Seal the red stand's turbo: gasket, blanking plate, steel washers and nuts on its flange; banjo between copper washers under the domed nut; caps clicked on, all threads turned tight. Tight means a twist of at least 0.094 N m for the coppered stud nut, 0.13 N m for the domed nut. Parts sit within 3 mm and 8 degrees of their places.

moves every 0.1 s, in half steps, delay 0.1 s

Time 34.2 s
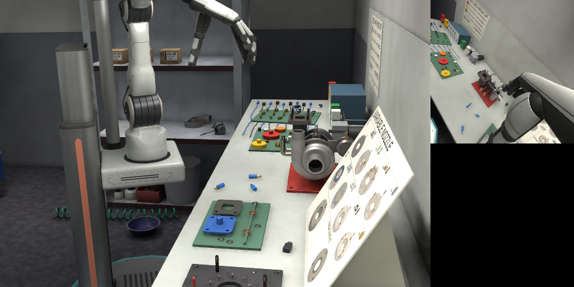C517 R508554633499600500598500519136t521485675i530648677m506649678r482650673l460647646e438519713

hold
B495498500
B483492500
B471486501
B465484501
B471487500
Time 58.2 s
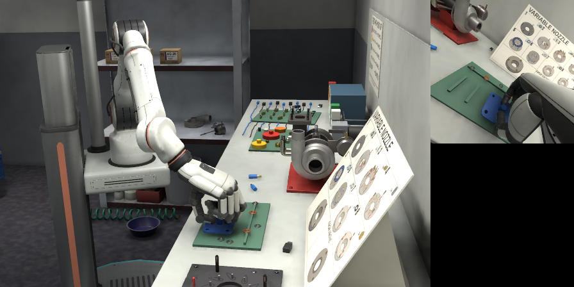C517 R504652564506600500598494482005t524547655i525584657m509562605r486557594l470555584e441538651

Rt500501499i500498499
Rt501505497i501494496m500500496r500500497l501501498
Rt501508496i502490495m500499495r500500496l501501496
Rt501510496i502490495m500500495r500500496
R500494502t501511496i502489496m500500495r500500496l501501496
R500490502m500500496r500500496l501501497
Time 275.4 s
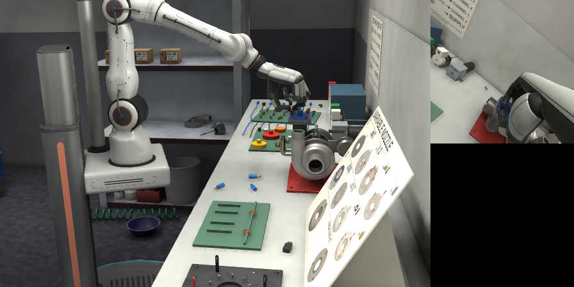C517 R568608685521598497597478490000t524552654i526580658m509563597r486559586l469558577e425519703

R498500502500518500500i502488493m500500498r500500498l501500499
R498502500500520500500t502510495
R498502500500524500500
R498502502500528500500t502512495i503487492m500500498r500501499l500501499
R496502502500534502500
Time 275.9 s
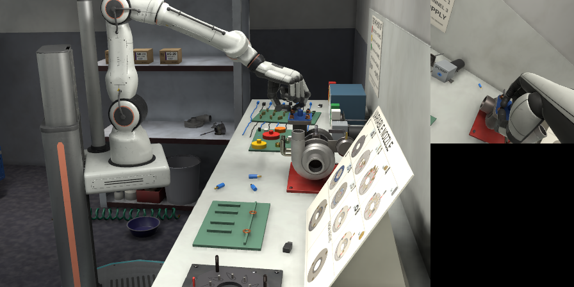C517 R568608685521598494593478472000t524552654i526580657m509563594r486559584l470558576e425519703

R498502502498540502500t502513494i503485491m500501498r499501498l500500498
R498502502498550500500
R500500502498564500500
R500500502500570500500t502514493i503483490m500500499r500501499l501501499
R500500502500574500500
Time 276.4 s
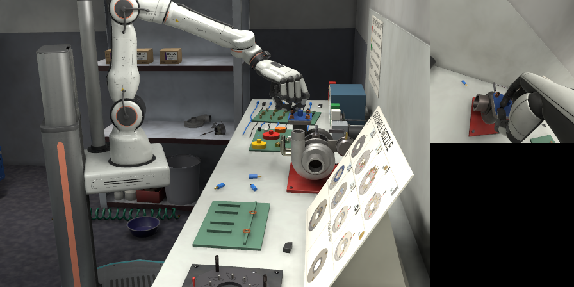C517 R567608685516598485573478435000t524552655i526580658m509564592r485560582l469558574e432519704

R500500502500572502500t503515492i504483489m500500498r500501498l500501499
R500500502500562502500
R500502502500546502500
hold
R500500500500506502500
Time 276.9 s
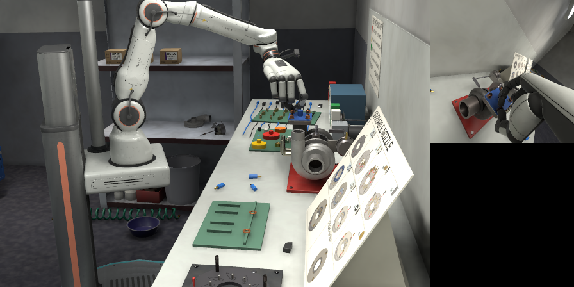C517 R567608685506597478525477406000t523552654i534577657m509563590r486561580l468559573e453523709

Rt506516492m500501499l501500499
hold
Rt504510496i495487492
Rt501502499i499498499m500499501l500500501
Rt500499500i501500500
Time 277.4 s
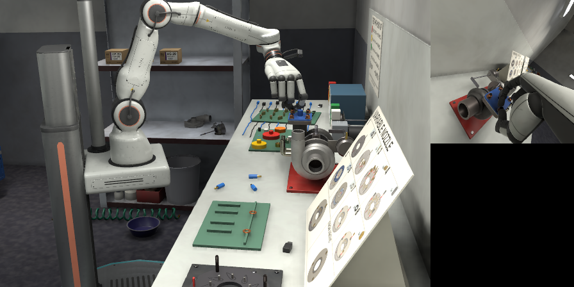C517 R567608685505597477523477406000t522552654i533578657m509564589r486561580l469559572e454524709

Rt500498500i502501500
Rt500497500i502503500
Rt500497500i501504500
Rt501494500i497508500m500499507r500497504l501498505
Rt502497500i494507500m500499508r500496506l500499505
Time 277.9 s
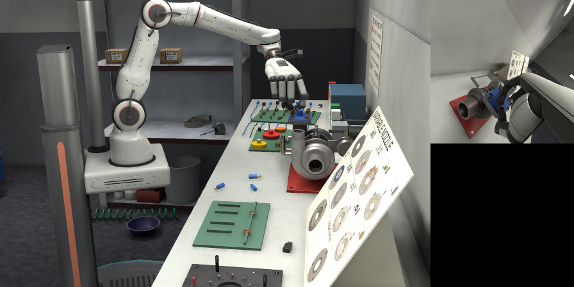C517 R567608685505597477523477405002t522549654i535581657m509563590r486561580l468559573e454524709

Ri493505500m500500509r500498509l501499505
Rt501500500i494502499m500500508r500500506l500500504
Rm500499507r500500503l502497505
Ri497500500r500500503l501498504
Rm500500502r500500503l501499504
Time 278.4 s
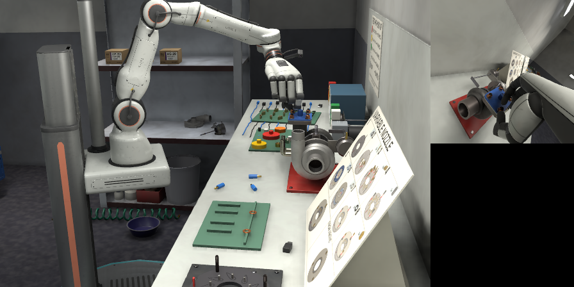C517 R567608685505597478523477405007t524546654i526588656m509562604r486558590l469556582e454524709

Rr500500503
R498496498
R498492498
R498488498r500500501
R498484500
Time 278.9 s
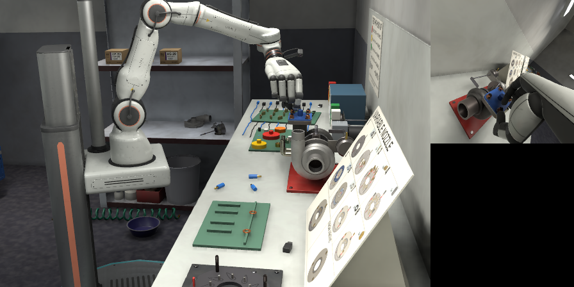C517 R567607685504597478523477405008t524546654i525588657m509562605r486557593l469556585e454524709

R498484500
hold
hold
hold
hold
R476492492500496500500t500498500i500501499
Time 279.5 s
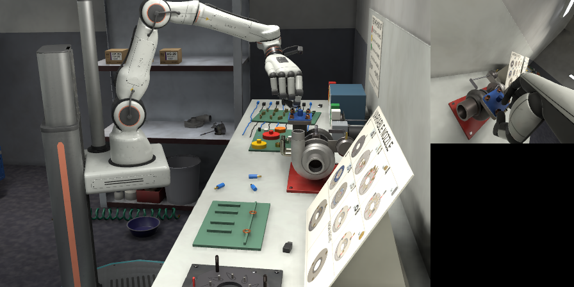C517 R567605685505597478523477405008t524546654i525588657m509562605r486557594l469556585e454524709

R454488478502488500500
R440494447504478500500i500501500
R437506415504472502500
R443520394504466502500
R451528388504460502500
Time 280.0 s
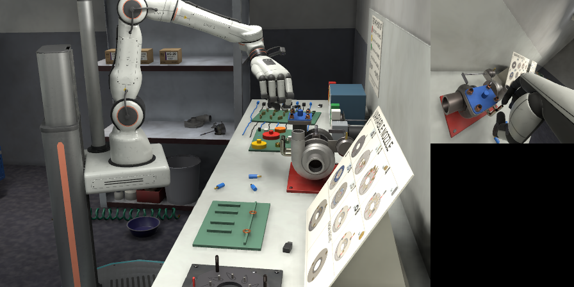C517 R554605672507598481540480410010t524544654i525589657m509562605r486557594l469556585e436519704

R457532390504460502500
R465530398502460500500
R471528410502464500500
R475526422502470500500
R481522434500474500500
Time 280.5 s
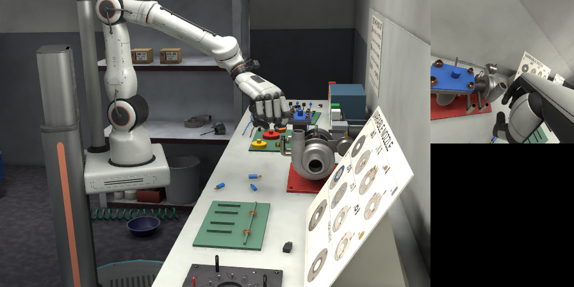C517 R545614646510599489570486430010t524544654i525589657m509562605r486557594l469556585e421519705

R488516446500478500500
R490512456500482500500
R490512462500486500500
R490512466500488500500
R492510468500488500500
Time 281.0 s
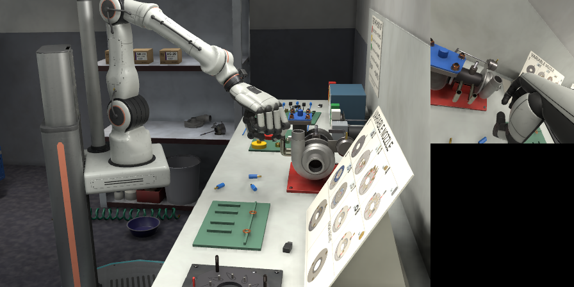C517 R541619634511599493582487444010t524544654i525589657m509562605r486557594l469556585e424519704

R492512468500486500500
R492514468500486502500
R492514464500486502500
R490516462500484500500
R488520454500480500500
